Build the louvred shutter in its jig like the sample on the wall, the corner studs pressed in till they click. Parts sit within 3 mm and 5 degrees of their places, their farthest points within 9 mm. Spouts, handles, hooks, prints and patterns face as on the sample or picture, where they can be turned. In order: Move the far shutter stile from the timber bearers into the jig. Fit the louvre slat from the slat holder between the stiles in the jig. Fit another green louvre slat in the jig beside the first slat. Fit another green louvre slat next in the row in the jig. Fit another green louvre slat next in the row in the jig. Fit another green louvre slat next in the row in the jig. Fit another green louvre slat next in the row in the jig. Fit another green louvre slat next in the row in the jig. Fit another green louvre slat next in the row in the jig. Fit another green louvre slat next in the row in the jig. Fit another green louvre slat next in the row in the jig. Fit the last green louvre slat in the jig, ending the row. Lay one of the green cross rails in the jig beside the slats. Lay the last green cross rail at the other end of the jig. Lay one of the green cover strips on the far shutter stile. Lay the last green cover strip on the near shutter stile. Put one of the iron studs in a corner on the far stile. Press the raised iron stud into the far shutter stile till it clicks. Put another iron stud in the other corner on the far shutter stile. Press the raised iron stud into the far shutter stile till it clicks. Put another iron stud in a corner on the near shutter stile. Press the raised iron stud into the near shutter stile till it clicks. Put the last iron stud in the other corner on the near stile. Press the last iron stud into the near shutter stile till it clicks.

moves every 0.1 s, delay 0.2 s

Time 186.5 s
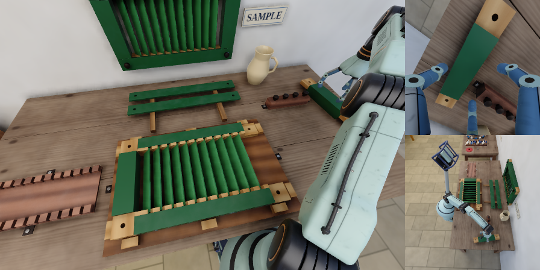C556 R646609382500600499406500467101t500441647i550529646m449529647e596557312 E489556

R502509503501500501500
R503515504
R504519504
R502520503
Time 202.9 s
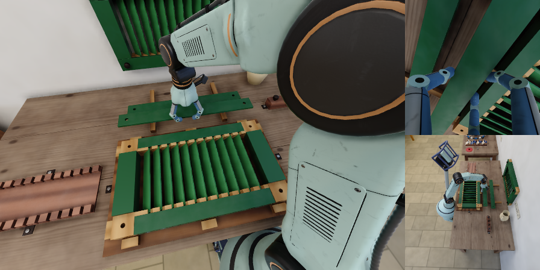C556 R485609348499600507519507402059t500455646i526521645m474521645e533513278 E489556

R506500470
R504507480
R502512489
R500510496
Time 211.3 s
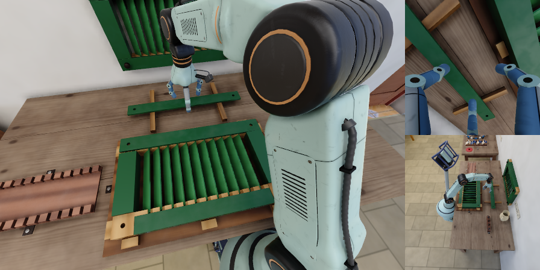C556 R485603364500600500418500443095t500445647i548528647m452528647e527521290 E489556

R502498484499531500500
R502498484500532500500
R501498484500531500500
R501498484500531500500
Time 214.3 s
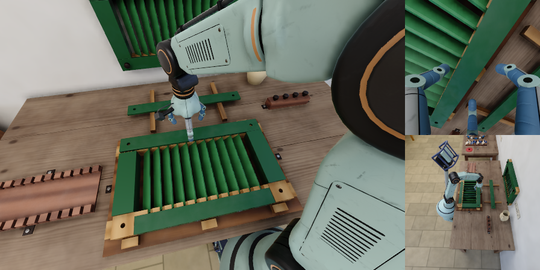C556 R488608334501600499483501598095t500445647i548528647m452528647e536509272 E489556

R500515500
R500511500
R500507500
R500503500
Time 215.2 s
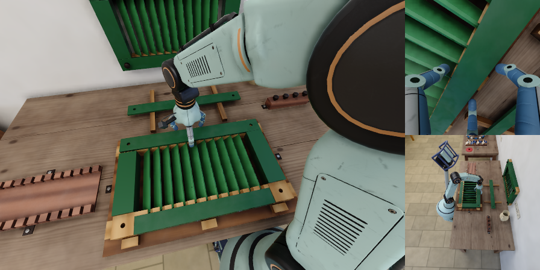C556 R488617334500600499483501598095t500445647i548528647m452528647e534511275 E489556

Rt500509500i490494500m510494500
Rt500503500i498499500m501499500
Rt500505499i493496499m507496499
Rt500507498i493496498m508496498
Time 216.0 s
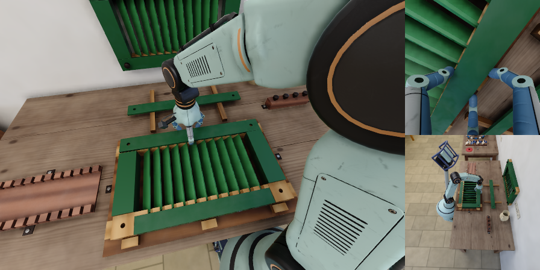C556 R488617334500600499483501598068t500454646i534521646m467521646e534511275 E489556

Ri491491497m509490497
Rt500516497i490490497m509489497
R501500499t500517497i490489497m510488497
R501500498500499500500t500519496i489488496m511487496
hold
Ri489487496m511486496
hold
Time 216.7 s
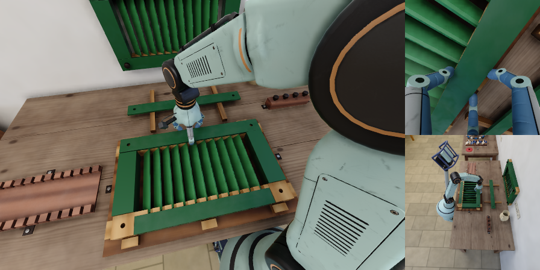C556 R488617334500600499482501598064t500455647i532520646m468520646e535511274 E489556

hold
Ri490486496m510485496
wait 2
Rt500510499i495493499m505493499
Rt500501500i499500500m501500500
Rt500498500i502501500m498501500
Rt500496500i504502500m497502500
Rt500490500i513506500m487506500
Rt500488500i517508500m482508500
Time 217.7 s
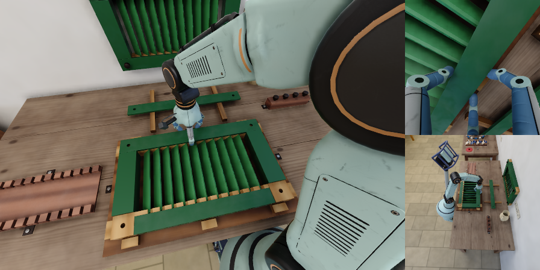C556 R488617334500600499482501598067t500453647i532521646m468521646e535511274 E489556

Rt500495500i512505500m487505500
Rt500501500i505502500m495502500
hold
hold
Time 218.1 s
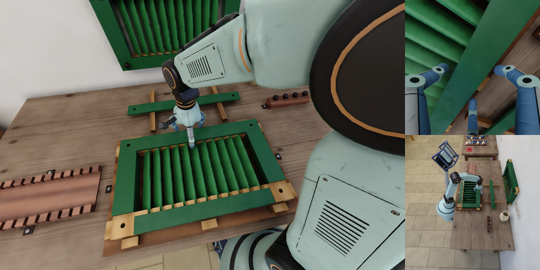C556 R488617334500600499482501598096t500442647i547528646m453528647e535511274 E489556

R500498500
R500494500
R500487500
R500479500
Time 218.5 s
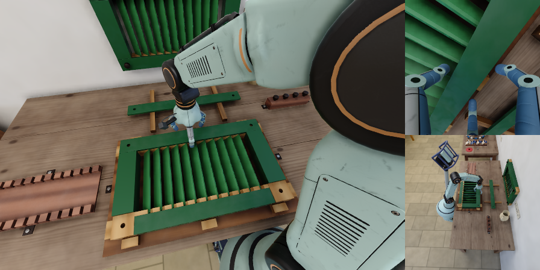C556 R488616333500600499482501598095t500445647i548528646m452528647e535511274 E489556

R498477509
R495481523
R492489538
R490497550
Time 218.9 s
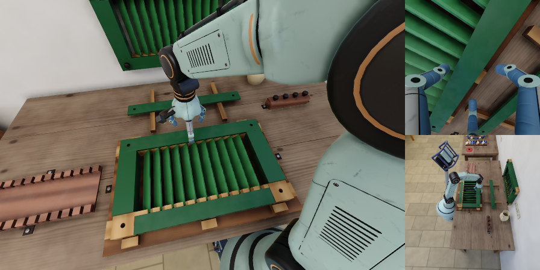C556 R488608335500600500482500598095t500445647i548528646m452528647e536510273 E489556

R489502555
R489503556
R490502551
R490502546
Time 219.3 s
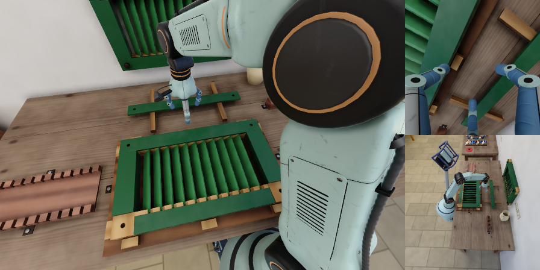C556 R484606355500600499482501598095t500445647i548528646m452528647e529518286 E489556

R491502540
R493502535
R495504527
R496508519
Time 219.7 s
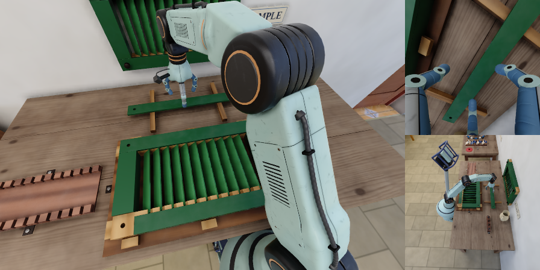C556 R480607376500600498482502598095t500445647i548528646m452528647e521532301 E489556

R497509511
R499507505
R500504502
R500502500
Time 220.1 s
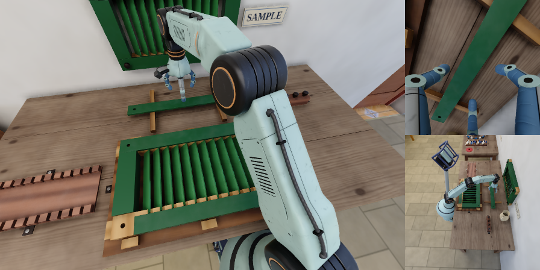C556 R478610385500600499482501598095t500445647i548528646m452528647e518541308 E489556

hold
hold
hold
hold
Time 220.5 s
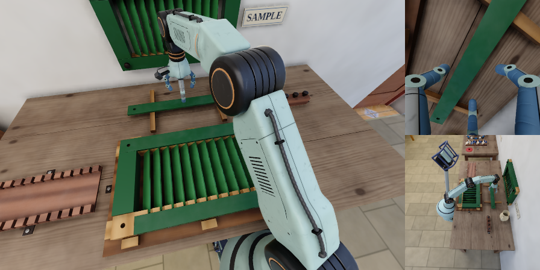C556 R478611385500600499482501598095t500445647i548528646m452528647e518542309 E489556

R500504500
R500508500
R500513500
R500517499
R500518500
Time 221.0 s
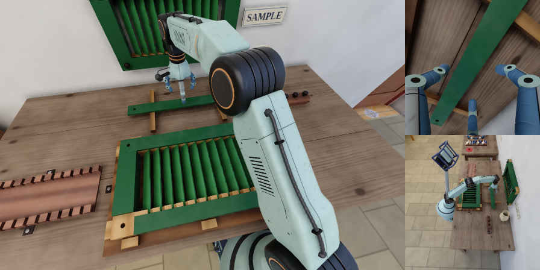C556 R478613385500600499482501598095t500445647i548528646m452528647e518542309 E489556

R500517500
R500515500
R500513500
R500510500
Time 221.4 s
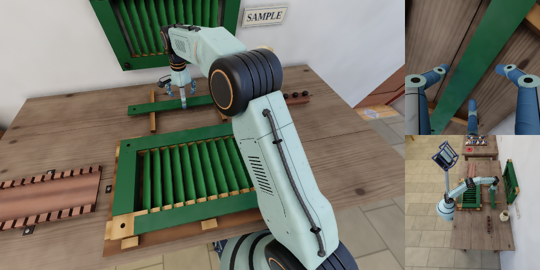C556 R478621385500600499482501598095t500445647i548528646m452528647e518543309 E489556

R500507500
hold
hold
hold
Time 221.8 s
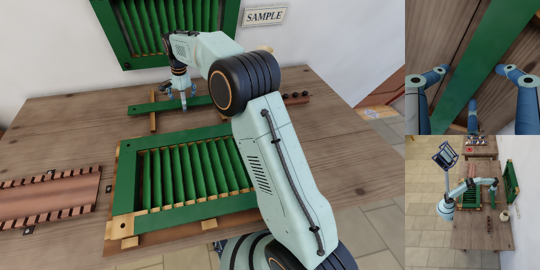C556 R478625385500600499482501598095t500445647i548528646m452528647e517544310 E489556

Rt500512500i489493500m510494500
hold
Rt500511499i490494500m510494500
Rt500501499i499499500m501499500
Rt500506499i493495499m506496499
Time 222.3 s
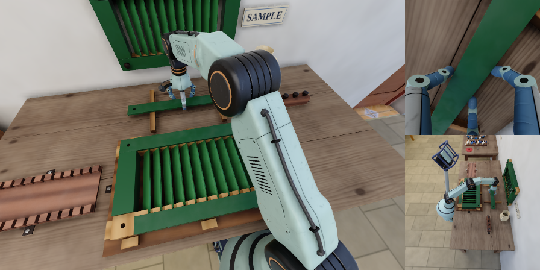C556 R478625385500600499482501598076t500454647i539523646m460523647e517544310 E489556

Rt500512498i486491497m513491497
Rt500516497i482489495m517489495
Ri487490496m513490496
Rt500521495i488487496m513488496
Rt500520496i487488496m513489496
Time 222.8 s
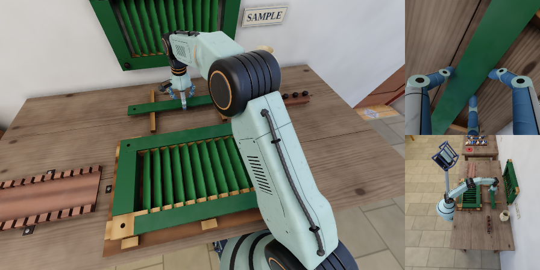C556 R478625385500600499482501598065t500455647i531521645m468521646e517544310 E489556

R500498500t500519496
R500493500
R501485498
R501477496
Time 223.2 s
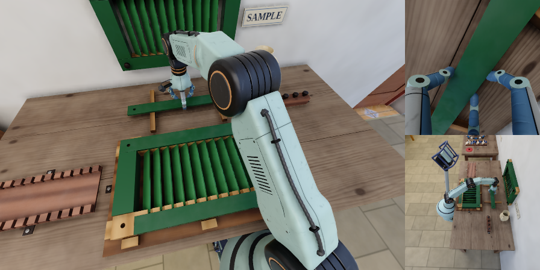C556 R478624385500600499482501598060t500455647i528521645m472521645e517544310 E489556

R502474486
R504478469
R506485454
R507491445
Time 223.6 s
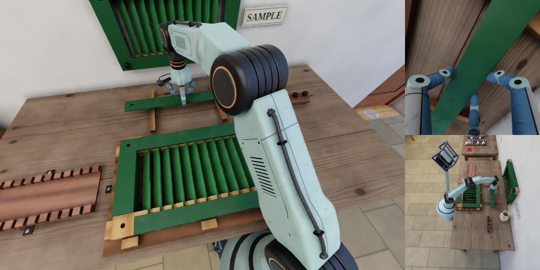C556 R479616382500600499482501598059t500455647i527521645m473521645e519539306 E489556

R508495440
R508496438
R508495439
R508495440
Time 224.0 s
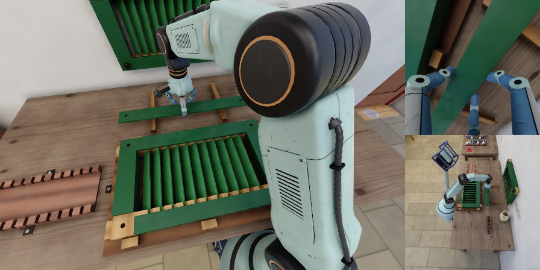C556 R481611359500600500482500598059t500455647i527521645m473521645e526521290 E489556

R509496440
R509496440
R508496440
R508496440
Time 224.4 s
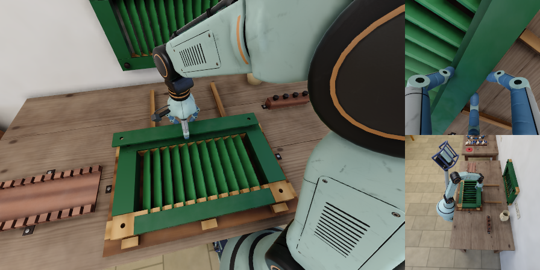C556 R485609332500600500482500598059t500455647i527521645m473521645e535510272 E489556

R507496439
R507496441
R507496444
R507496449
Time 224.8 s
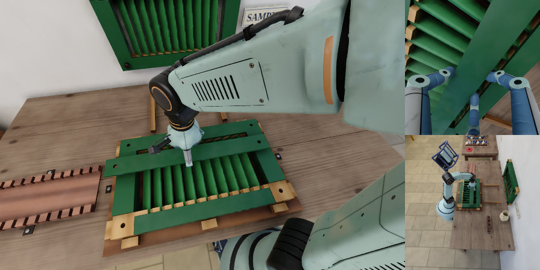C556 R488608306500600501482499598059t500455647i527521645m473521645e548504257 E489556

R507498456
R507502463
R508506472
R509509481
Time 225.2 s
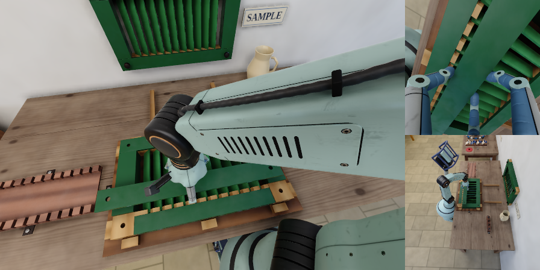C556 R491607283500600501482499598059t500455647i527521645m473521645e561504250 E489556

R508509489
R505507494
R503504497
hold
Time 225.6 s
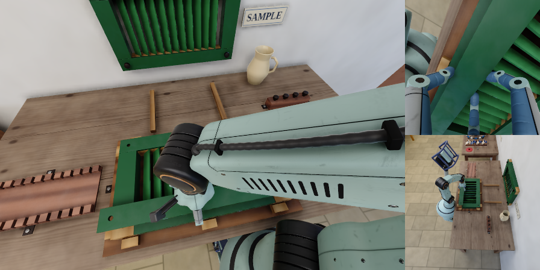C556 R495610274500600500482500598059t500455647i527521645m473521645e566504249 E489556

hold
hold
hold
hold
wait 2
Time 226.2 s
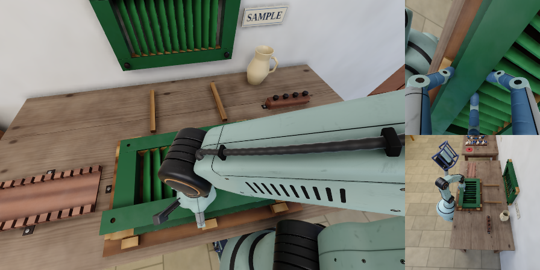C556 R496611273500600500482501598059t500455647i527521645m473521645e566504249 E489556

R502500499
R504501497
R505503496499500499500
R506504495
R506504495
R506504495
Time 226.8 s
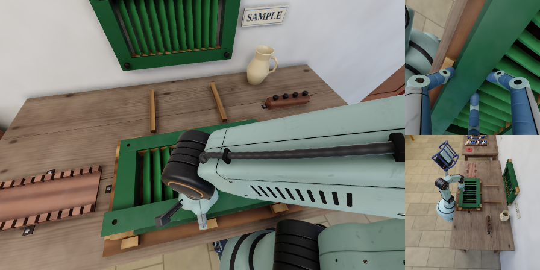C556 R497612272501600499482501598059t500455647i527521645m473521645e567504248 E489556

R504504497499500500500
R502505499
R500505500
R500504500
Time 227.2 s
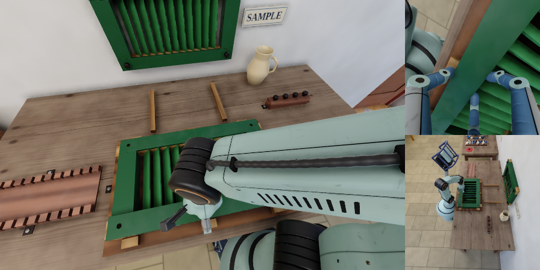C556 R499614270501600498482502598059t500455647i527521645m473521645e568505248 E489556

R500503501
R500501503
R500501503
R499501502
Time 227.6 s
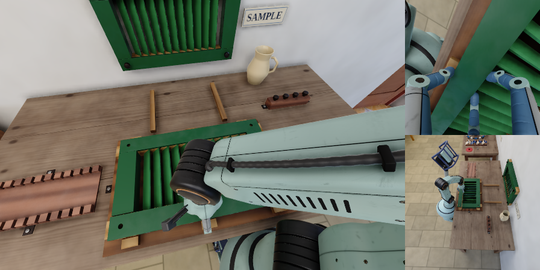C556 R500616270501600498482502598059t500455647i527521645m473521645e567504248 E489556

R499502501
R500502501
R500502501500500499500i492488497
hold
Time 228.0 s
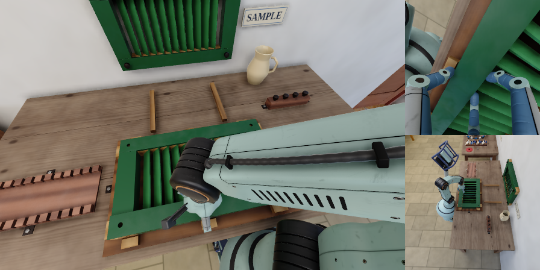C556 R499616271501600498482502598058t500455647i526520644m473521645e566504248 E489556

hold
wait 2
Rt500510499i496494499m504494499
Rt500499500i499500500m501500500
R501502500t500498500i502501500m498501500
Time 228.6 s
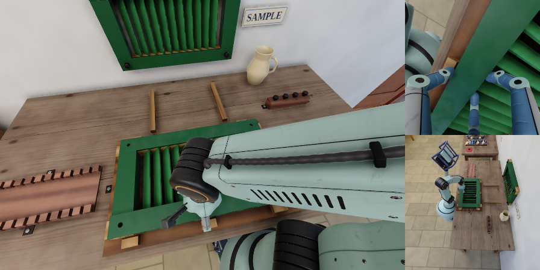C556 R499616271501600498481502598058t500455647i526520644m474520645e566504248 E489556

Rt500497499i504502500m496502500
Rt500491500i515507502m485507501
Rt500488500i523509503m483507502
Rt500492500i522508502m485505501
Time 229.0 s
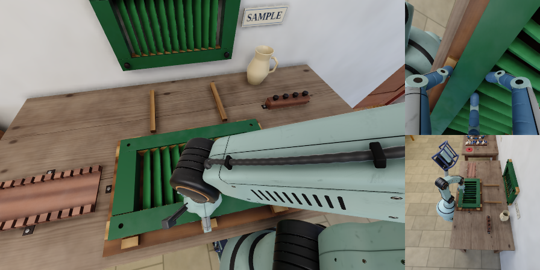C556 R499616271501600498481502598064t500450646i527521643m471522645e566504248 E489556

Rt500501500i510502501
Ri502500500m496500500
Rt500504500i502499500m497500500
R499499500
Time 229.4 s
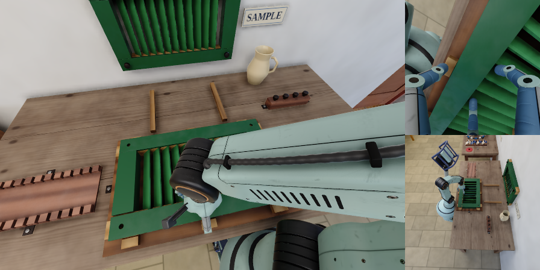C556 R499616271502600498482502598093t500443647i546528646m455528646e566504248 E489556

R500496500m497500501
R500491500m499500500
R500488500
R500489500i500501500
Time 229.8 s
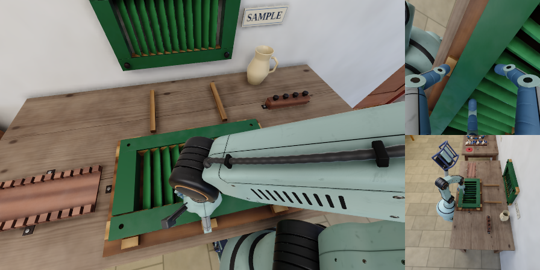C556 R500615271502600498482502598093t500445647i547527646m452528647e567504248 E489556

R500492500
R500495500
hold
hold
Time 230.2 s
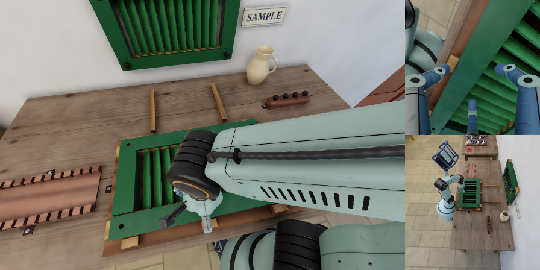C556 R499611271502600498482502598093t500446647i547527646m453527646e569505247 E489556

hold
R497497502t500511500i489494500m511494500
R494494506
R493490514t500511500i489494500m510494500
R495488522500501500500t500512500i490494500m510494500
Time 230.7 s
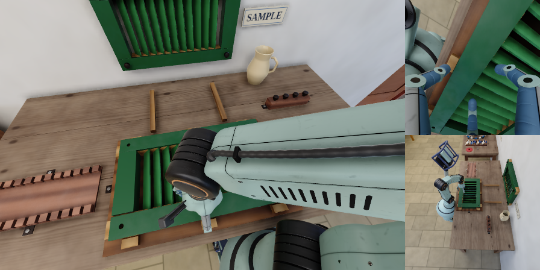C556 R499610272502600498482502598088t500448647i545526646m455526646e569505247 E489556

R508490530500503500500t500512500i490494500m510494500
R523494538501504500500t500512500i490494500m510494500
R536497541501505500500t500512500i490494500m510494500
R542498542501506500500t500503499i498498499m503498499
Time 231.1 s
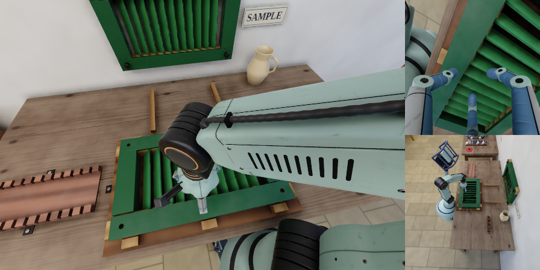C556 R499606281502600497484503599057t500464647i532519646m468518647e567504245 E489556

R545499541501506499500t500507497i492495497m508495497
R547500540501505499500t500502500i499499500m502499500
R550500539501505499500t500507499i493496498m507496498
R550499539501506499500t500509497i489494496m511494496
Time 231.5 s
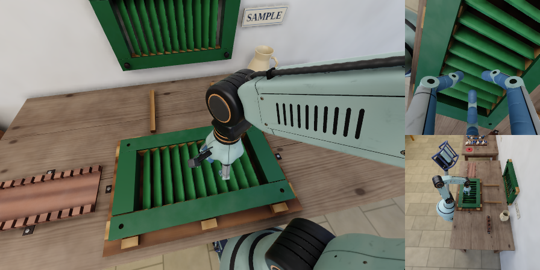C556 R516604299500600497492503600038t500474646i524514645m477513646e561503237 E489556

R549499539501506499500t500500501i500500501m500500501
R549500540501505499500t500502500i497498500m504498500
R547500540501505498500t500495502i505503503m494503503
R547500541501506498500t500496501
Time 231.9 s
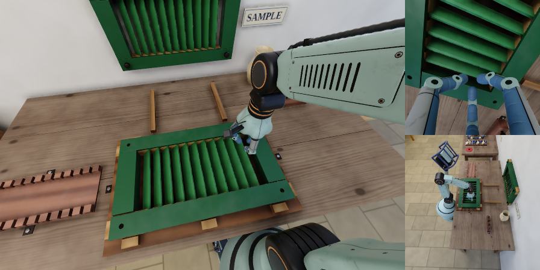C556 R537604316499600497500503600020t500482644i515509643m485509643e551503240 E489556

R547500541501506499500
R547500541501505499500i502501501
R545499541501505499500
R546500542501505499500
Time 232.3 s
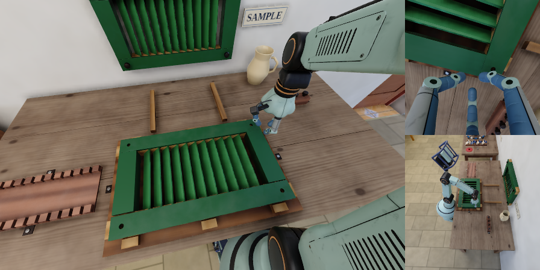C556 R558604333499600498509502600030t500476646i520511646m480511646e548504256 E489556

R546500542501506499500
R546500542501506499500
R546500541501505499500
R545500541501505499500
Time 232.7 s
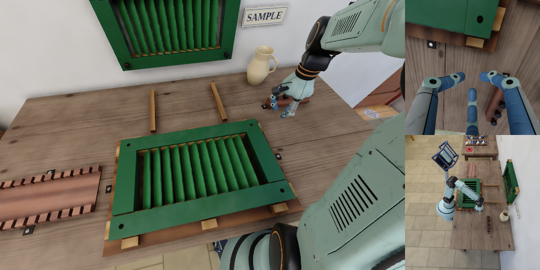C556 R578603351499600498517502599031t500476646i520512647m479512646e553509274 E489556

R545500541501506499500
R544500540501505499500
R540500536501505500500
R535501532501504500500
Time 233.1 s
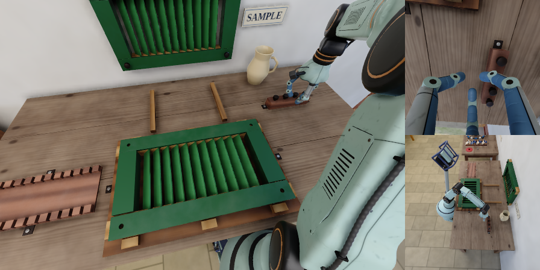C556 R598603368499600499525501597032t500476646i520512647m479512646e564519292 E489556

R531502528501504499500
R526503524501503499500
R520505518500502499500
R514507513500502500500
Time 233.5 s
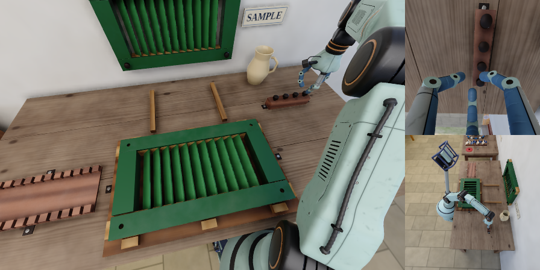C556 R615603383499600499531501595032t500476646i520512647m479512646e575534306 E489556

R508507508
R503506504
R500503501
hold
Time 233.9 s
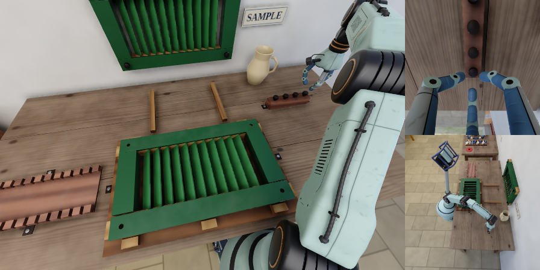C556 R621606388499600499534501594032t500476646i520512647m479512646e581544312 E489556

R500500500
hold
hold
R500504500
R500508500
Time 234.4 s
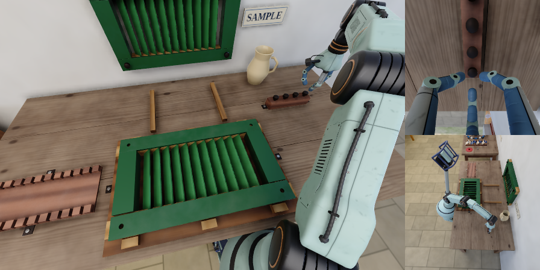C556 R622607389499600499534501594032t500476646i520512647m479512646e581545312 E489556

R500513500
R500516500
R500516500
R500514500
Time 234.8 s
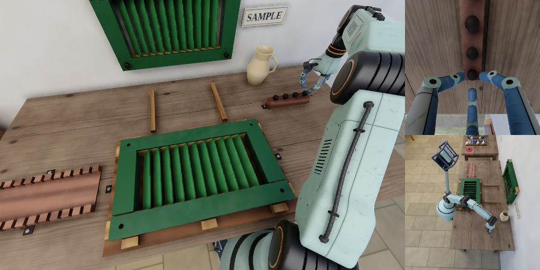C556 R622611389499600499534501594032t500476646i520512647m479512646e581545312 E489556

R500511499
R500506500
R500503500
hold
